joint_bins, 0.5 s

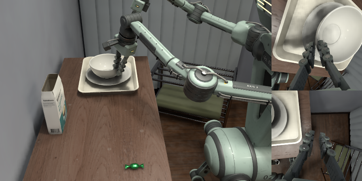R joints 90 61 -56 90 -110 107 35, 614 -431 950, 38 -15 -91, -26 -96 5, 15. L joints 94 -6 -71 53 -101 87 98, 664 -171 873, 22 -26 -94, 60 -72 34, 11. Torso joints 217. Camera 649 818 1443, -5 -82 -56, -100 6 0

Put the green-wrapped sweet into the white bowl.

128 128 128 128 128 128 128 33 128 127 128 127 128 128 127 75 128
